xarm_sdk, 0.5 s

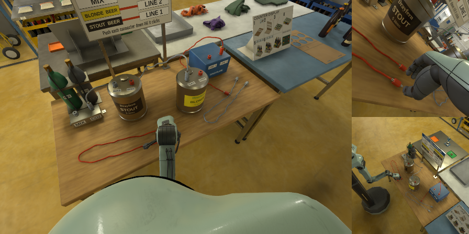R 473 -208 74, -1 -18 -98, 96 -27 4, 34, tips 19 30 148, 31 83 150, 8 83 150, -13 48 80. Base. Head -30 54. Camera 93 -37 798, 51 -29 -81, -50 -87 0
arm.set_servo_cartesian([473.0, -207.8, 73.9, 177.5, 10.4, 73.7])
arm.set_gripper_position(252)
arm.move_thumb(19.5, 29.6, 148.4)
arm.move_index(30.6, 82.8, 150.1)
arm.move_middle(8.1, 82.7, 149.5)
arm.move_ring(-13.3, 48.2, 79.6)
base.move(0.0, 0.0, 0.0)
head.move(-30.0, 54.1)

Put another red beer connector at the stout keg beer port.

arm.set_servo_cartesian([478.1, -195.1, 29.6, 177.5, 11.9, 74.5])
arm.set_gripper_position(239)
arm.move_thumb(19.5, 30.6, 148.4)
arm.move_index(30.6, 80.8, 150.1)
arm.move_middle(8.1, 81.7, 149.5)
arm.move_ring(-13.3, 48.2, 79.7)
